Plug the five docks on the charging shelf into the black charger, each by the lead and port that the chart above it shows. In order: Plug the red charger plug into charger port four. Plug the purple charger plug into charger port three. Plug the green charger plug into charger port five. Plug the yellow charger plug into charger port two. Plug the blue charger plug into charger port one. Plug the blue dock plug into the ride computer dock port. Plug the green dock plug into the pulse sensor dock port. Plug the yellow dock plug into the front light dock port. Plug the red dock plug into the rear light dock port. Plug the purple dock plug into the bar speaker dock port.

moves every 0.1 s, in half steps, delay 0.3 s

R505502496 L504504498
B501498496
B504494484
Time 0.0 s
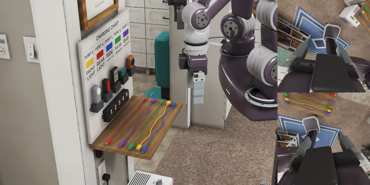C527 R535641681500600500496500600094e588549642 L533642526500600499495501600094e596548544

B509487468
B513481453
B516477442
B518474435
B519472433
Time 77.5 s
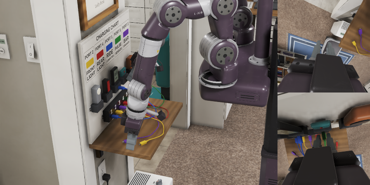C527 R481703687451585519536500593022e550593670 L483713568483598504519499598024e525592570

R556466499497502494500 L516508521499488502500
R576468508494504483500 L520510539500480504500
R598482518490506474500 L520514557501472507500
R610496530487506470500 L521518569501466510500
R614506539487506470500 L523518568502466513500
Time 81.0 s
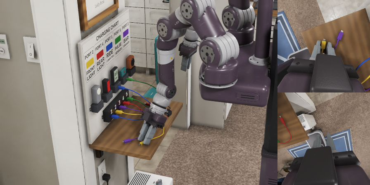C527 R546713730484598508552501585022e574591703 L492740615457584468439499579024e530623624

hold
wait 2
L501484498500504500500
L496464500500508500500
L492442498500518500500
L489426499500526500500
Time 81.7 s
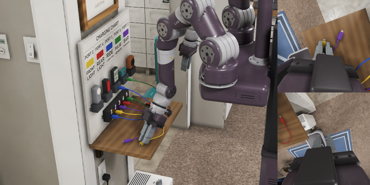C527 R546713730485598508552501585022e574591703 L492739615457584469440499580013e530621623

L488418500499532502500
L489418499497534501500
L487422499497536501500
L484428500499536502500
L478436502499536502500
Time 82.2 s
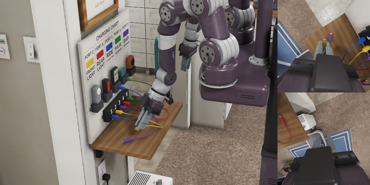C527 R546713730484598508552501585022e574591703 L489719616450585481463499593013e533602615

L471444502498536499500
L462456502498536499500
L454466504499536502500
L451476505501536503500
Re461506528 L449482505502536501500e464520478
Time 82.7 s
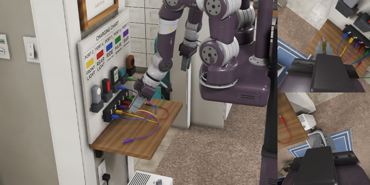C527 R546713730484598508552501585022e574591703 L481702618447585499498500600013e536587602

L445496508500534500500
L444510510500530500500
L456516509500520500500
L472518505501512503500
L490512501
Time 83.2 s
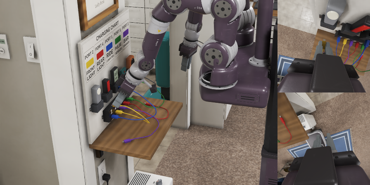C527 R546713730484598508552501585022e574590703 L466699621449585515528500596013e534589595

hold
hold
L507500492501500498500
hold
hold
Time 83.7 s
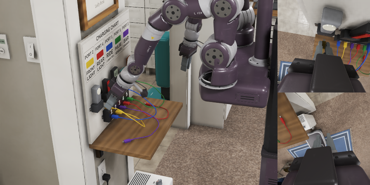C527 R546713730484598508552501585022e574590703 L460702623449584519536500593013e533597593

hold
hold
L498498495
L492498498501502503500
L492498498
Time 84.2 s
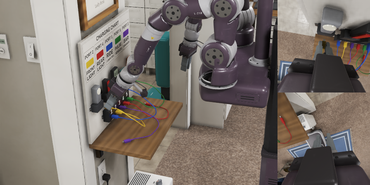C527 R546713730485598508552501585022e574590703 L460702623450585519536500593013e533598593

L493498496502500501500
L493498496
L495498497
L495498497
L492498498
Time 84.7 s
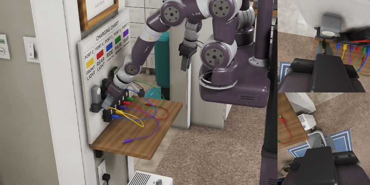C527 R546713730484598508552501585022e574590703 L456702624450584520536500593013e531599593

L486498501
L480498503
L478498502
L484498500
L484498500
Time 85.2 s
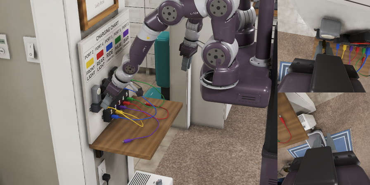C527 R547713730484598508552501585022e574590703 L455702624451585519536500593013e528598595

hold
L490498497
L498498495
L504498493
L508498491
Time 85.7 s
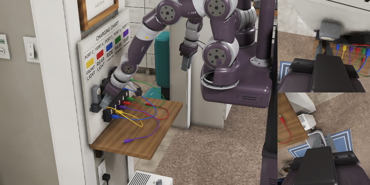C527 R547713730484598508552501585022e574590703 L455702624451585519536500593013e527598595

hold
hold
hold
hold
L508496491
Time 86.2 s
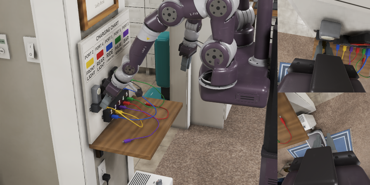C527 R546713730484598508552501585022e574590703 L455703624450584520536500593013e530599594

R507502495
hold
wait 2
L508496491500500500511
R510502494
hold
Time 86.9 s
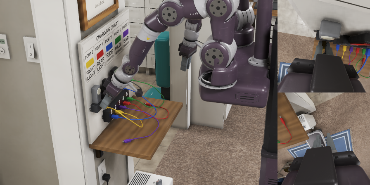C527 R546713730485598508552501585022e574590703 L455703624450584520536500593013e530599594

hold
L508496491
L513486489
R500504491 L522476481501500498500
R488504477502498501500e459516500 L533468466498498492500
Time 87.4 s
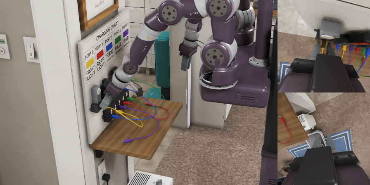C527 R546713730484598508552501585022e574590703 L455702624450584520536500593024e530598594

R470508460502498504500e465526473 L538472446494498485500
R446506449505498507500e453526469 L530482427492496477500
R433506439507496511500e439522474 L524494417489494471500e432476507
R424506436509496517500e445528467 L520502412490494469500e421484490
R436508443507496516500 L528518415491494472500e426502488
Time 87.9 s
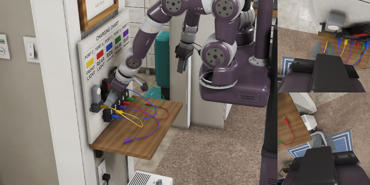C527 R538714724483598510551500586022e573594695 L463696614460590515534500594024e531587590

R461504459505498512500 L522512441495494484500e443514491
R483504474 L519510462498496492500
R490502481502498505500 L518510471498498495500
R493506484504498505500 L517510475498498495500
R493510484503500506500e449514513 L515510474498498495500
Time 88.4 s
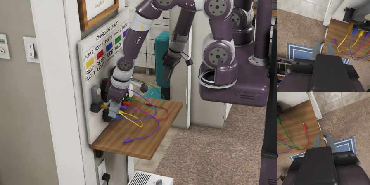C527 R522716712474595516549499587022e570598685 L467698598477597508530499596024e524583586

R497514477501498507500e448518514 L514510471498498495500
R486510476501498510500e447518512 L517512470498498496500
R467516472503498511500e426524509 L529522450499496497500
R452534463503498511500e408540503 L541534427499492497500e469526489
R448548462 L546542418499492497500
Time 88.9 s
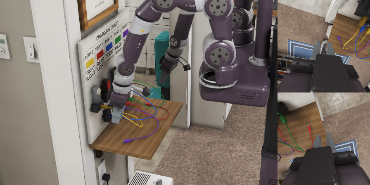C527 R517719707469593518548499588022e567600682 L470701591481598506528499596024e523584583

R453554464501498503500 L549544417501492498500
R466544471 L544536431500494500500
R479530481499498502500 L536526449499496502500
R491516492499498502500 L524514470499496502500
L514504487
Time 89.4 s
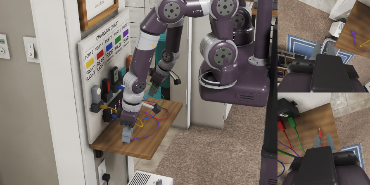C527 R503731697464591520547499588022e549611679 L481711572483598505521499598024e527591572

hold
hold
hold
hold
L511500497
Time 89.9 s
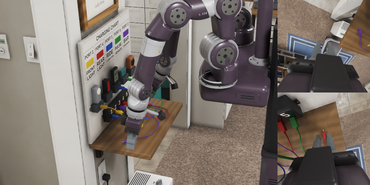C527 R501733696463591519546500589022e548613678 L483713568483598504519500598024e528593571

hold
R506500501
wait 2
R506514501500502500500
R506526501500506500500
R506528501
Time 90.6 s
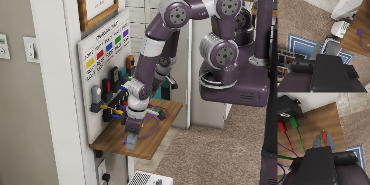C527 R501733696463591519546500589022e548614678 L483713568483598504519500598024e528593571

R507526499
R507518499
R506510501
R506508501
hold
